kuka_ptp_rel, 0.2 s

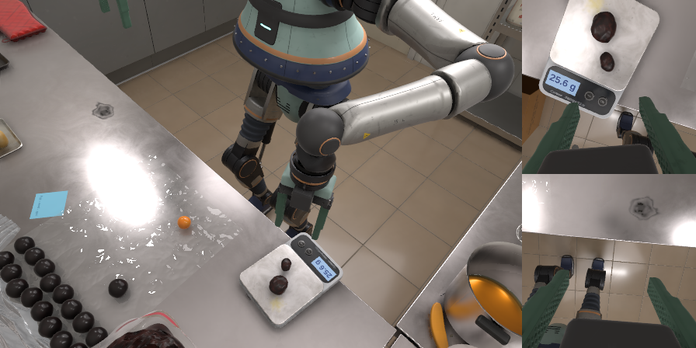R joints 118 40 -98 96 -68 98 -124, 434 -182 288, 0 0 -100, 0 -100 0, 80. L joints 96 69 -100 94 89 -82 49, 454 403 117, 6 2 -100, 41 -91 1, 60. Torso joints 385. Camera 775 602 705, -47 -44 -77, -71 70 4

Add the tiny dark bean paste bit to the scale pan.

R: PTP_REL {A1 -0.03, A2 -0.07, A3 -0.01, A4 -0.10, A5 -0.01, A6 0.00, A7 -0.04}
L: PTP_REL {A1 2.30, A2 2.02, A3 1.83, A4 4.07, A5 0.76, A6 -3.94, A7 1.95}
